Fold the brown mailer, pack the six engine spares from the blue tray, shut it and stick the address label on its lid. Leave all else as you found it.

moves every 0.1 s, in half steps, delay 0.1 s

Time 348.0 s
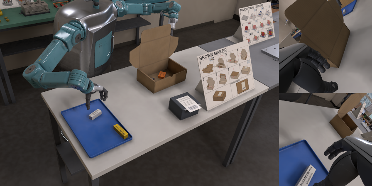C537 R454707494501600501562499578080t515499624i521594625m504595625e385678507 L558691654498598482509518598036t515479625i521428626m504428625e517670733

R496506497
hold
hold
R500520500500502500500
R502548499
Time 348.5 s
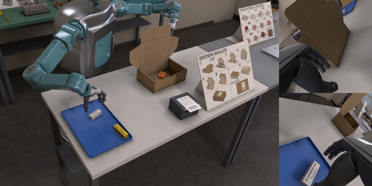C537 R453709493500600500562500578080t515499624i521594625m504595625e384680508 L558691654498598483509517598036t515479625i521428626m504428625e517670733

R502558499
R502546499
R500536500
R500534500
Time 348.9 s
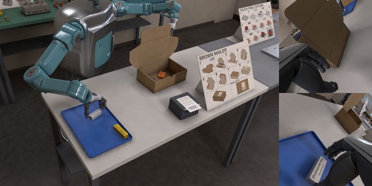C537 R453719493500600500563500578080t515499624i521594625m504595625e384684510 L558691654498598483509517598036t515479625i521428626m504428625e517670733

R500526500
hold
hold
Rt500503500i500496500m500496500
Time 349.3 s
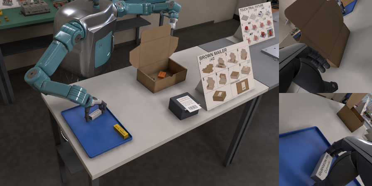C537 R453723493500600500563500578080t515499624i521594625m504595625e384686510 L558691654498598483509518598036t515479625i521428626m504428625e517670733

Rt500509500i500491500m500491500
Rt500512500i500487500m500488500
Rt500511500i499500500m500488500
Rt499500500i500499500m500501500
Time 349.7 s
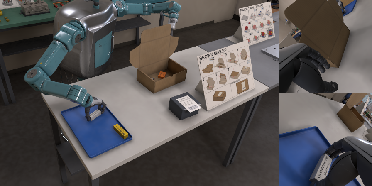C537 R453723493500600500563500578063t515507625i521585625m504586625e384686510 L558691654498598483509518598036t515479625i521428626m504428625e517670733

Rt500507500i500495500m501500500
Rt500514499i500489499m500497499
Rt501518498i499488499m500494499
Rt501517499
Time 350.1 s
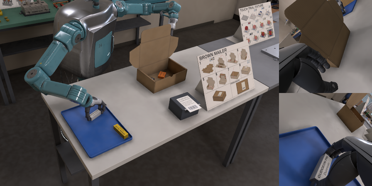C537 R453723493500600500563500578062t515509624i521585625m504586625e384686510 L558691654498598483509518598036t515479625i521428626m504428625e517670733

Rt501520498i500487499m500492499
hold
hold
R500496500
R501474502
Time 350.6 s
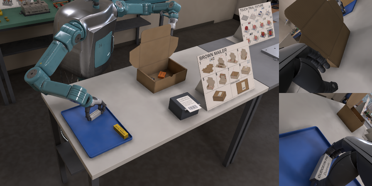C537 R453723493500600500563500578061t515509624i522584625m504585625e384686510 L558691654498598483509518598036t515479625i521428626m504428625e517670733

R504448503
R511428508
R519416517
R528416526
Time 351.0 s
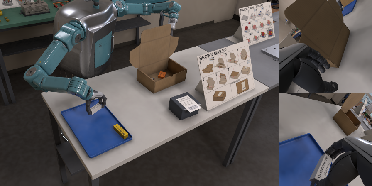C537 R455712494500600500563500578061t515509624i522584625m504585625e384682508 L558691654498598483509517598036t515479625i521428626m504428625e517670733

R539424535500502500500e513446476
R556446547500504500500
R566468555
R563486554502504499500e530468484
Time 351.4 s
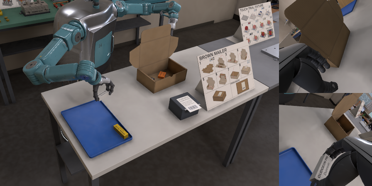C537 R465698503499600499564501577061t515509624i522584625m504585625e387671503 L558691654498598483509517598036t515479625i521428626m504428625e517670733

R557496550502506499500e542522491
R563500552501506497500
R572502558501506497500t502520498i499487499
R579500568501506497500
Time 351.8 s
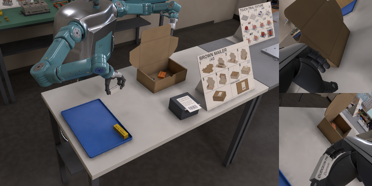C537 R480697516499600500567500574061t515509624i521584625m504585625e401674500 L558691654498598483509517598036t515479625i521428626m504428625e517670733

R581498572
R583498571500506500500
R583500571500506500500
R583500571501506497500
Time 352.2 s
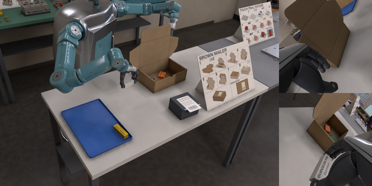C537 R498697531499600500570501571061t516509624i521584625m504585625e422682503 L558691654498598483509517598036t515479625i521428626m504428625e517670733

R580498570501506497500
R580500570499506498500
R583500571499506498500
R583500571502506499500
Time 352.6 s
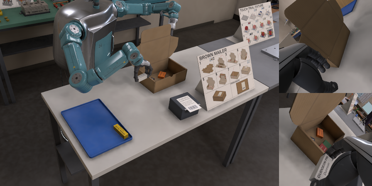C537 R514697545499600499573501569061t516509624i521584625m504585625e437684507 L558691654498598483509517598036t515479625i521428626m504428625e517670733

R582500569502506499500
R580500570501508497500
R582500569501508497500
R582500569499506498500
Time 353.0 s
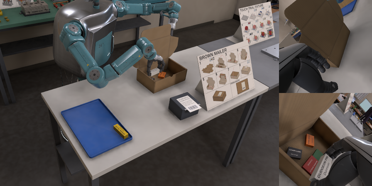C537 R534696562500600500577500564061t516509624i521584625m504585625e460683520 L558691654498598483509517598036t515479625i521428626m504428625e517670733

R582502569499506498500
R582502569502506499500
R582502569502506499500e560466565
R574502562499506498500
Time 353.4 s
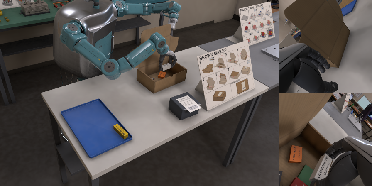C537 R551697577499600500579501561061t516509624i521584625m504585625e474677534 L558691654498598483509517598036t515479625i521428626m504428625e517670733

R544500537
hold
R501502497
hold
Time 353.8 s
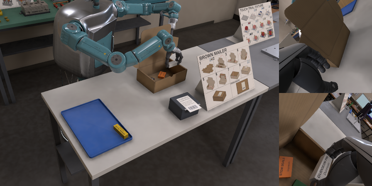C537 R557696582500600499580501560061t516509624i521584625m504585625e478674540 L558691654498598483509517598036t515479625i521428626m504428625e517670733

R502500499502500499500
hold
R499520498
R499552498
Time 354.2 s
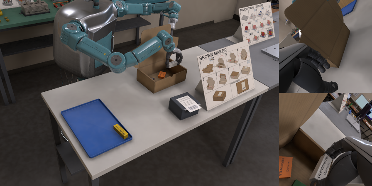C537 R557698582500600500580500560061t516509624i521584625m504585625e478676539 L558691654498598483509518598036t515479625i521428626m504428625e517670733

R500576500t500520498
R500582500
R500570500
R500550500
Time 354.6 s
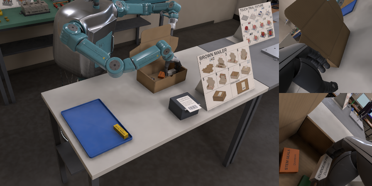C537 R557714582500600500580500560061t515509624i521584625m504585625e475684540 L558691654498598483509517598036t515479625i521428626m504428625e517670733

R500534500
R500528500t501519498
R498520501t500509500i500494500m500497500
Rt500499500i500501500m500501500
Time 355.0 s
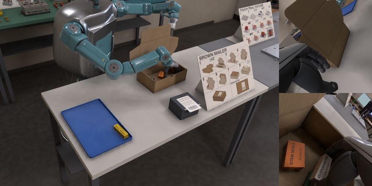C537 R557720582500600500580500560061t515509624i521584625m504585625e474686541 L558691654498598483509517598036t515479625i521428626m504428625e517670733

hold
Rt500499500i500502500m500502500
Rt500498500i500502500m500502500
Rt500497500i500503500m500503500
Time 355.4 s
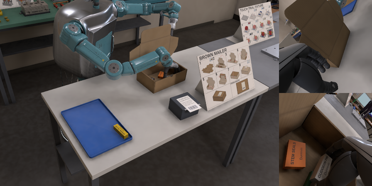C537 R557720582500600500580500560065t515507624i521587625m504587625e474687541 L558691654498598483509518598036t515479625i521428626m504428625e517670733

Rt500491500i500507500m500507500
Rt501491500
Rt501492499
Rt500495499
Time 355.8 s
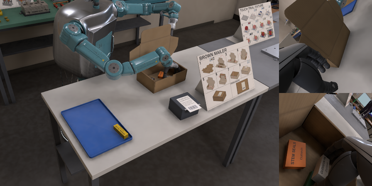C537 R557720582500600500580500560081t515498624i521594625m504594625e474687541 L558691654498598483509518598036t515479625i521428626m504428625e517670733

Rt500498500
Rt500502500
hold
Rt500503500
hold
R500478500
R500442500m501500500
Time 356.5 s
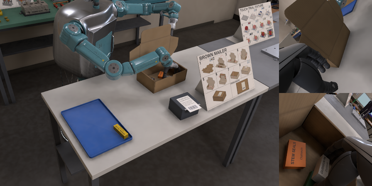C537 R557720582500600500580500560080t515499624i521594625m504594625e474686541 L558691654498598483509518598036t515479625i521428626m504428625e517670733

R502418499
R499414498t500503500i500499500m500499500
R492424488t500508500i500493500m500494500
R483440473t500513500i500488500m500488500
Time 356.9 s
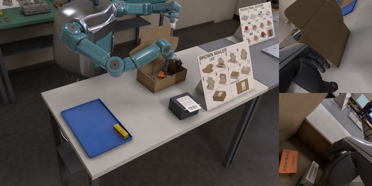C537 R557703582500600500580500560078t515501624i521593625m504594625e477678539 L558691654498598483509518598036t515479625i521428626m504428625e517670733

R469462448502502499500t500514500i500487500m500488500
R454482427503502496500t500513500i500487500m500488500e455506435
R445496413503500496500t500511500i500488500m500488500
R443500410504500498500t500509500i500495500m500489500
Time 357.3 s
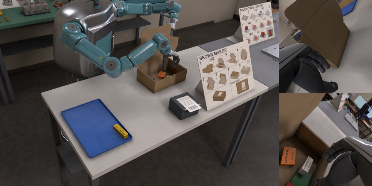C537 R550696572502600501581498559049t516515624i521579625m504580625e471678530 L558691654498598482509518598036t515479625i521428626m504428625e517670733

R443500410504502498500t500502500i500495500m500495500
R443500410503502496500t500502500m500497500
R443502410t500499500i500499500m500499500
R443502410502500499500t500507499i500496499m500497499
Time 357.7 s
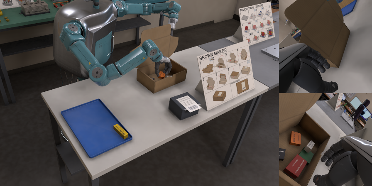C537 R537696550505600503581494558033t516522624i521570625m504570625e453682515 L558691654498598482509518598036t515479625i521428626m504428625e517670733

R443500410504500498500t499500500i500499500m499500500
R443500408503500496500t500506499i500495499m500498500
R443500408503502496500t500498501i500502501m500501501
R443500410t500499501i500502501
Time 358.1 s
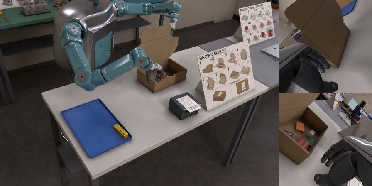C537 R526696533507600505581491558029t515525624i521568625m504569625e441683508 L558691654498598482509518598036t515479625i521428626m504428625e517670733

R443500410502502499500
R443502410503502496500
R443502410
R443500410501500497500
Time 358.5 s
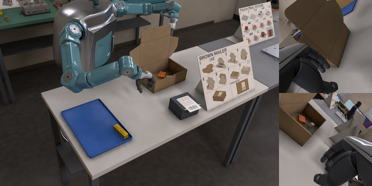C537 R514696513510599507582488557031t515524625i521570626m504570626e427681503 L558691654498598482509518598036t515479625i521428626m504428625e517670733

R443500410501500497500
R443502410504502498500
R443502410504502498500
R444506411501502497500
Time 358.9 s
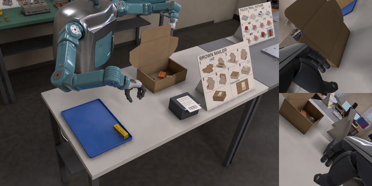C537 R500696491513599509582484556031t515524625i521570626m504570626e417677501 L558691654498598482509518598036t515479625i521428626m504428625e517670733

R448516419
R455528429500500500500
R461542437500500500500
R465552441
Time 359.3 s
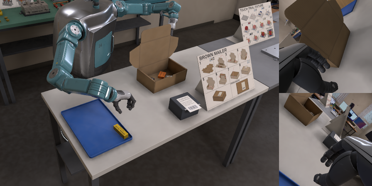C537 R489701474515598510581482555031t515524625i521570626m504570626e415676500 L558691654498598482509518598036t515479625i521428626m504428625e517670733

R474542459
R490520483
hold
hold
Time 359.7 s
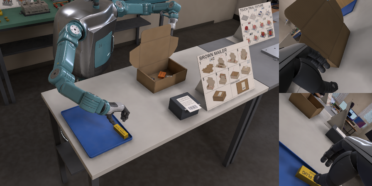C537 R485708467515598510582482555031t515524625i521570626m504570626e417676500 L558691654498598483509518598036t515479625i521428626m504428625e517670733

R500504500
R498528501
R499554503500498500500
R501556502
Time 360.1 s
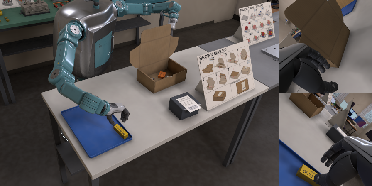C537 R484710468514598510582483555031t515524625i521570626m504570626e416677500 L558691654498598483509518598036t515479625i521428626m504428625e517670733

R500542500
R500534500e499506503
R500532500
R500520500
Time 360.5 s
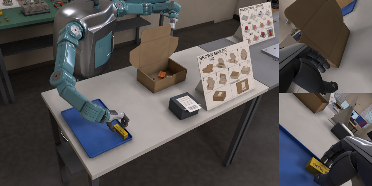C537 R485720468514598510581482556031t515524625i521570626m504570626e417680501 L558691654498598483509518598036t515479625i521428626m504428625e517670733

hold
R500504500
Rt500504500i500495500m500496500
Rt500506500i500493500m500494500
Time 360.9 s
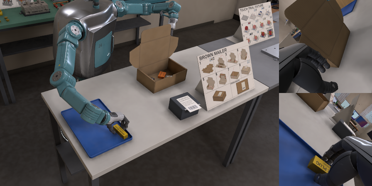C537 R484722468514598510581483556031t515524625i521570626m504570626e417680502 L558691654498598483509518598036t515479625i521428626m504428625e517670733

Rt500506500i500493500m500494500
Rt500505500i500493500m500494500
Rt500504499i500496499m500498499
Rt501512497i500493497m500497498
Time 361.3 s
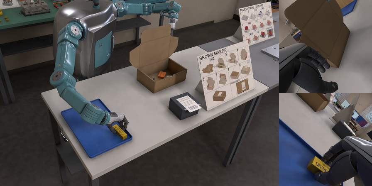C537 R484722468514599510581483556021t515527625i521563627m504565626e417680502 L558691654498598483509518598036t515479625i521428626m504428625e517670733

Rt501519494i499489496m500495497
Rt502520494i499488496m500494498
Ri499487496m501493498
Rt502519494
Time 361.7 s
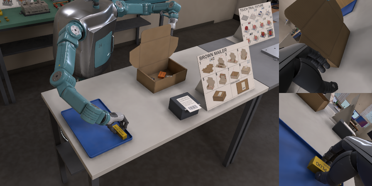C537 R484722468514599510581483556019t515529625i521563626m504564625e417680502 L558691654498598483509518598036t515479625i521428626m504428625e517670733

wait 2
R501474502
R503444505
R507420514
R510414526
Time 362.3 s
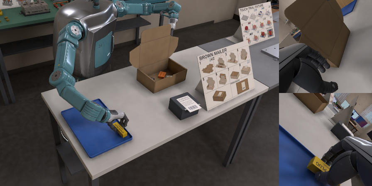C537 R485715469514599510581483556019t515529625i521563626m505564626e415678501 L558691654498598483509517598036t515479625i521428626m504428625e517670733

R514416538500498500500
R519424553500492500500
R526448572502486499500
R533472588502480499500e505504502
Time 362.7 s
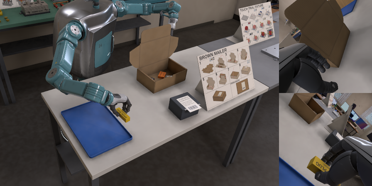C537 R488698478514599510579483559019t515529625i521562626m505564626e414675500 L558691654498598483509517598036t515479625i521428626m504428625e517670733

R538490597502476499500
R540496603502474499500
R541502604502474499500
R541500604500474500500
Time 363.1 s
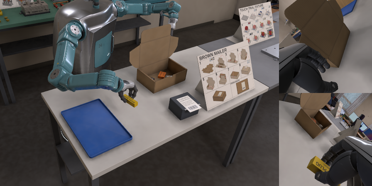C537 R497696500512599512567483572019t515529625i521562626m505564626e419679501 L558691654498598483509517598036t515479625i521428626m504428625e517670733

R539500605500472500500
R539500605502472499500
R540500603502474499500
R540500603502474499500
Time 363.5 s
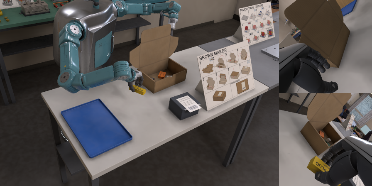C537 R504696519509599514554483583019t515529625i521562626m505564626e427682504 L558691654498598483509517598036t515479625i521428626m504428625e517670733

R539500605500472500500
R539500605500472500500
R539498605502474499500
R541498604502474499500e572500539
